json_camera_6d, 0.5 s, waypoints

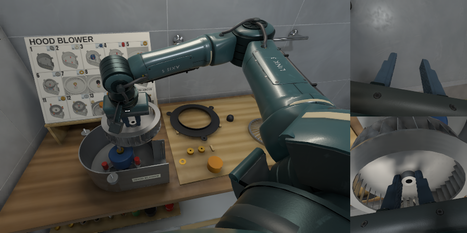R -135 19 505, -7 50 86, -98 11 -15, 23. L -179 996 236, 34 86 37, 2 39 -92, 41. Base. Head -40 40. Camera 1311, 0 -77 -64
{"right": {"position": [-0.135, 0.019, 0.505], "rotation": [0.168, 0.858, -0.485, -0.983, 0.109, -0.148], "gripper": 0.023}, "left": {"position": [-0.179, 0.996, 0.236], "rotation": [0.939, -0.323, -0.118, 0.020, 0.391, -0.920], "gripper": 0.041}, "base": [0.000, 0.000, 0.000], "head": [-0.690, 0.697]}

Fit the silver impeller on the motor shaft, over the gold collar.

{"right": {"position": [-0.189, 0.073, 0.508], "rotation": [0.173, 0.858, -0.484, -0.981, 0.108, -0.159], "gripper": 0.012}, "left": {"position": [-0.179, 0.996, 0.236], "rotation": [0.939, -0.323, -0.118, 0.019, 0.392, -0.920], "gripper": 0.041}, "base": [0.000, 0.000, 0.000], "head": [-0.689, 0.696]}
